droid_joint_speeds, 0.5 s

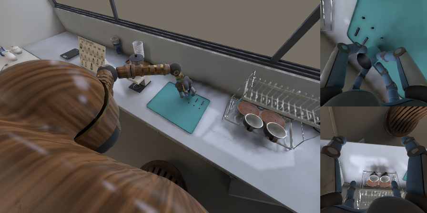R joints 102 98 -61 134 116 -105 -15, 365 -470 1302, 0 0 -100, 61 79 0, 195, tips 0 -110 179, 109 0 179, 0 109 179, -109 0 179. L joints 59 72 -98 105 72 -57 42, 734 201 960, 32 -38 -87, -94 1 -35, 46, tips 0 24 174, 45 7 177, -7 -41 177, -22 0 172. Torso joints 406. Base. Camera 94 40 1640, 47 33 -82, 57 -82 0

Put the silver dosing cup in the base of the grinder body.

[0.00, 0.00, 0.00, 0.01, 0.00, 0.00, 0.00, 0.00, 0.000, 0.000, 0.000, 0.000, 0.000, 0.000, 0.000, 0.000, 0.000, 0.000, 0.000, 0.000, 0.08, 0.03, -0.02, 0.15, -0.02, -0.02, 0.07, 0.84, 0.000, 0.000, 0.000, 0.000, 0.000, 0.000, 0.000, 0.000, 0.000, 0.000, 0.000, 0.000, 0.003, 0.000, 0.000, 0.000]
